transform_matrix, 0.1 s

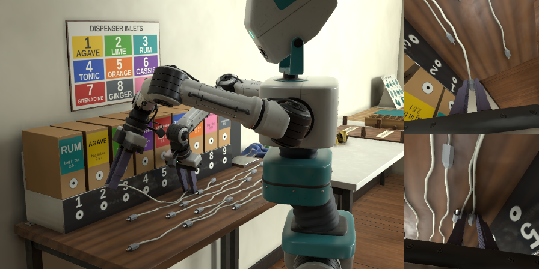R 454 -248 868, -4 -43 -90, 97 -23 7, 27. L 572 163 1004, 32 28 -91, -72 69 -4, 16. Base. Camera -59 1465 1451, 26 -94 -21, -97 -26 -1
right matrix: 0.239 0.970 -0.036 0.454 0.874 -0.231 -0.428 -0.248 -0.424 0.071 -0.903 0.868; gripper: 0.027
left matrix: -0.615 -0.720 0.320 0.572 -0.665 0.692 0.279 0.163 -0.422 -0.041 -0.905 1.004; gripper: 0.016
base: 0.000 0.000 0.000

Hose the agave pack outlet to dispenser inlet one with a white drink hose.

right matrix: 0.240 0.970 -0.036 0.454 0.874 -0.232 -0.428 -0.247 -0.423 0.072 -0.903 0.867; gripper: 0.000
left matrix: -0.615 -0.720 0.320 0.572 -0.665 0.692 0.279 0.163 -0.422 -0.041 -0.906 1.004; gripper: 0.000
